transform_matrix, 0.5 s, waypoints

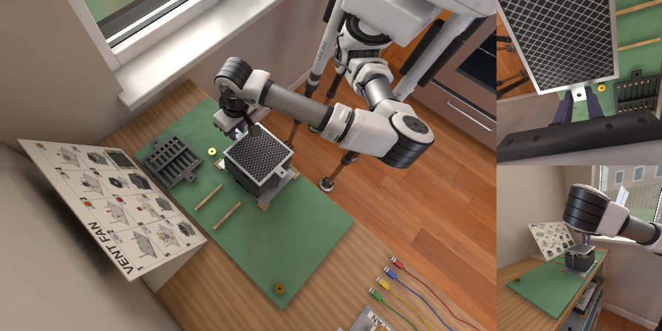R 639 -89 961, -1 -1 -100, 100 2 -1, 24. Base. Camera 896 201 1625, -29 -27 -92, -71 70 2
matrix: -0.017 1.000 -0.011 0.639 1.000 0.017 -0.008 -0.089 -0.008 -0.011 -1.000 0.961; gripper: 0.024
base: 0.000 0.000 0.000

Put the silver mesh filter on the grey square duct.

matrix: -0.025 1.000 -0.015 0.640 1.000 0.025 -0.001 -0.089 -0.001 -0.015 -1.000 0.950; gripper: 0.000
